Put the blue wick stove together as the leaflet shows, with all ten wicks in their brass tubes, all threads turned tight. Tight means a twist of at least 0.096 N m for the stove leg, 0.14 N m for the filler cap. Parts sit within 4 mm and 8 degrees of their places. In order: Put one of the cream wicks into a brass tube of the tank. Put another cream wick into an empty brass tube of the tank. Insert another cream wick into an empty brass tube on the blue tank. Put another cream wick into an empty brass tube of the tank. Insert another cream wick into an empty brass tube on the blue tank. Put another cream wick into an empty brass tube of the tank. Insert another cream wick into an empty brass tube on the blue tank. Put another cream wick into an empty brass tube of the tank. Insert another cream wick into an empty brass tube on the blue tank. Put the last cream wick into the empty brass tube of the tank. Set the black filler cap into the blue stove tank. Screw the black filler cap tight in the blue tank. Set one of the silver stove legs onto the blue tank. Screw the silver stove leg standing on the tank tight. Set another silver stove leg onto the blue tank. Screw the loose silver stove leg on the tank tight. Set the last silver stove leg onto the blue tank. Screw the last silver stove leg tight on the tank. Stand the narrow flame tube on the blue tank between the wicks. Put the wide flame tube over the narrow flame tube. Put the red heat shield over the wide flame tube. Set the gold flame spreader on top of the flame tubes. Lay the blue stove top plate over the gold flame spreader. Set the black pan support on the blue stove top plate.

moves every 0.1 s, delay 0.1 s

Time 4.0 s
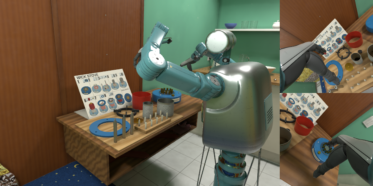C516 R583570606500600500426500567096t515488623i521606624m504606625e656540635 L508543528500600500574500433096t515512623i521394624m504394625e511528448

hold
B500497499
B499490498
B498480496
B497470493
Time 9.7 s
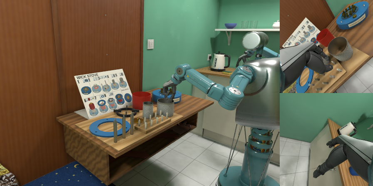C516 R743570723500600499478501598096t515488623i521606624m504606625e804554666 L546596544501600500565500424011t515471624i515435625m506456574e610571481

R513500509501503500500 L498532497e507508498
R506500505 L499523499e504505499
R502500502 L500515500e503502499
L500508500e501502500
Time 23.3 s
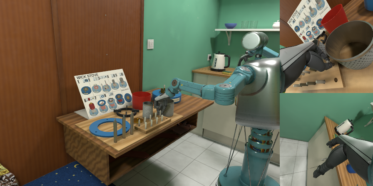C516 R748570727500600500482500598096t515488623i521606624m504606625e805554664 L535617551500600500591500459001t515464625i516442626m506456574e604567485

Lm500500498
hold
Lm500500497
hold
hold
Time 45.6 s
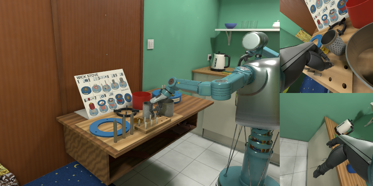C516 R748570727500600500482500598096t515488623i521606624m504606625e805554664 L526617542501600500600499502000t515463625i516441625m506456573e600562488

hold
hold
L500491500
L500481501e502503499
L501469503500501500500e500503500
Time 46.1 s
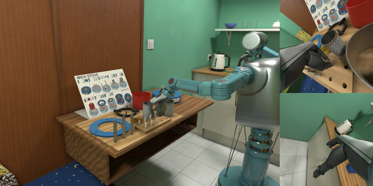C516 R748570727500600500482500598096t515488623i521606624m504606625e805554664 L526616542501600500600499502000t515463625i516441625m507456571e600562488

L502461507500503500500
L503458519500504500500
L506459531500505500500
L507464541500505501500
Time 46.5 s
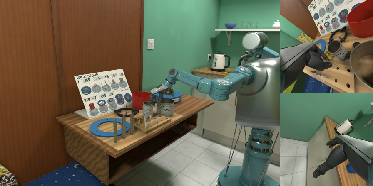C516 R748570727500600500482500598096t515488623i521606624m504606625e805554664 L527601545500600500600500498000t515463625i516441625m507456571e599562489

L508469546500505501500
L509474549500504500500
L510477550500504500500
L510480552500504500500
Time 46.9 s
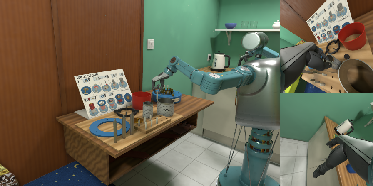C516 R748570727500600500482500598096t515488623i521606624m504606625e805554664 L531587564499600500600501491000t515463625i516441625m507456571e590556499

L510483553500504500500
Re499500500 L510486553500503500500e483479539
L510487554500503500500
L510488554500503500500
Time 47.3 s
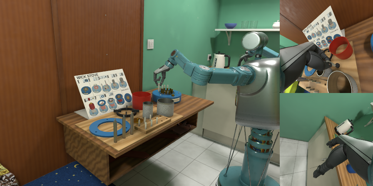C516 R748570727500600500482500598096t515488623i521606624m504606625e805554664 L535579587500600500599500486000t515463625i516441625m507456571e581548515

L510492554500504500500
L510494555501504501500
L510495555501504501500
L511497555500504500500e499488548
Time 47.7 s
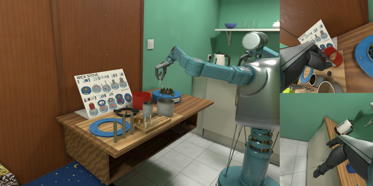C516 R748570727500600500482500598096t515488623i521606624m504606625e805554664 L539575610499600500598501481000t515463625i516441625m507456571e577541534

L511500555500504500500e504489547
L510504555501504501500
L510510553501504501500
L509519549501505501500
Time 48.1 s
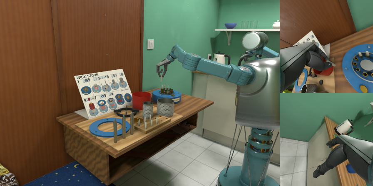C516 R748570727500600500482500598096t515488623i521606624m504606625e805554664 L544575633499600500597501475000t515463625i516441625m507456571e578537555

L508525542501506501500
L505529527500505501500
L503529514500504500500
L501523505
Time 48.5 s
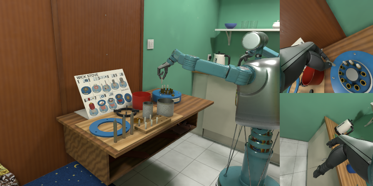C516 R748570727500600500482500598096t515488623i521606624m504606625e805554664 L547585651498600500595502468000t515463625i516441625m507456571e581542570

L500515501e499504499
L500507499
hold
L500500500
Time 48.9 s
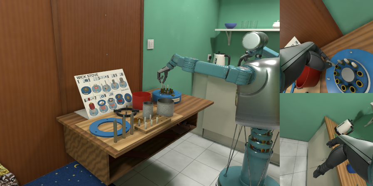C516 R748570727500600500482500598096t515488623i521606624m504606625e805554664 L547592652498600500594502466000t515463625i516441625m507456571e581544570

hold
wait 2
L500504499
L501508499
L501510499
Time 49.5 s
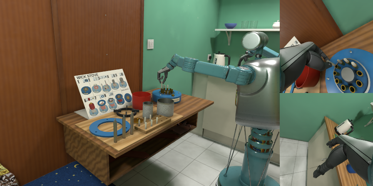C516 R748570727500600500482500598096t515488623i521606624m504606625e805554664 L548593652498600500594502466000t515463625i516441625m507456571e581545570

L500511500
L500514500
L500517500t500498500i500502500
L500516499t500499500i500501500
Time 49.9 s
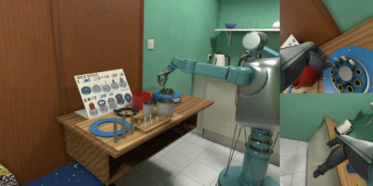C516 R748570727500600500482500598096t515488623i521606624m504606625e805554664 L548599652498600500594502466000t515463625i516441625m507456571e581547570

L500513499t500501500i500499500
L500507500
Lt500502500i500498500
L500500500t500503500i499497500
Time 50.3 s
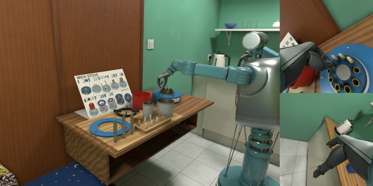C516 R748570727500600500482500598096t515488623i521606624m504606625e805554664 L548603652499600500594502466001t515464625i516440625m507456571e580550570

hold
Lt500504500i500499500m500500502
hold
L500499500m500500502
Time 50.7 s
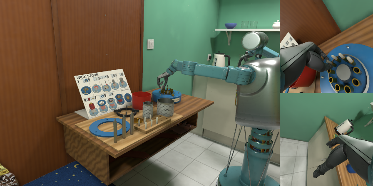C516 R748570727500600500482500598096t515488623i521606624m504606625e805554664 L548603652498600500594502466006t515468625i515438625m507457572e580550570

L500492500m500500502
L500483500t500502500i499499500
L499476497t500503500i499497500e500487496
L498474491500499500500i500497500e499485491
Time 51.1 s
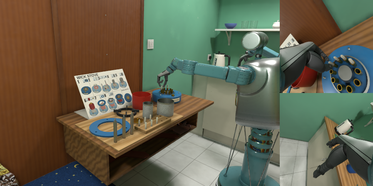C516 R748570727500600500482500598096t515488623i521606624m504606625e805554664 L548598652498600500594502466008t515470625i515437626m507457574e580548570

L496478477500498500500
L495485464500498500500
L493491453500498500500
L491493449500498499500
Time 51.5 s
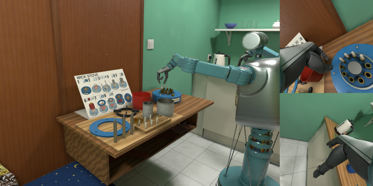C516 R748570727500600500482500598096t515488623i521606624m504606625e805554664 L546590640498600501595502468011t515472625i515435626m507456574e578544561

L491495447500498499500
L491497446
L491499445499498500500e503503449
L491500446
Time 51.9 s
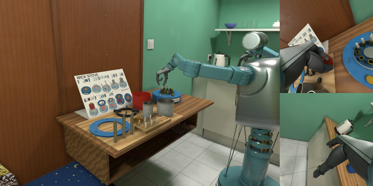C516 R748570727500600500482500598096t515488623i521606624m504606625e805554664 L542588617498600501596502471011t515472625i515435626m507456574e576545539

L492501446499499499500
L491502446499499499500
L491502446
L491503446500498500500
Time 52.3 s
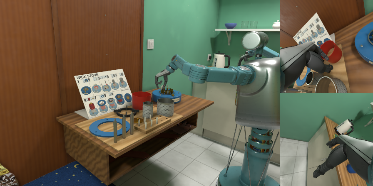C516 R748570727500600500482500598096t515488623i521606624m504606625e806554664 L538589594499600500596501472011t515472625i515435626m507456574e580549519

L491504446
L491505446
L492506447500499499500
L492507447500498499500e525516469
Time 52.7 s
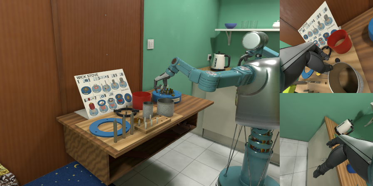C516 R748570727500600500482500598096t515488623i521606624m504606625e806554664 L535591571499600501597501474011t515472625i515435626m507456574e589555501

L491508447e526517473
L491510447499498500500e525516477
L491511447e525513478
L492514447500498500500e524511481
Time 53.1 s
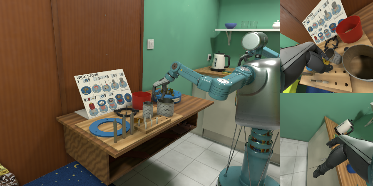C516 R748570727500600500482500598096t515488623i521606624m504606625e805554664 L531594548499600500597501477011t515472625i515435626m507456574e599561488

L492517450e523511484
L492520456500498500500e519510488
L494522467499498500500e514508492
L497523478499498500500
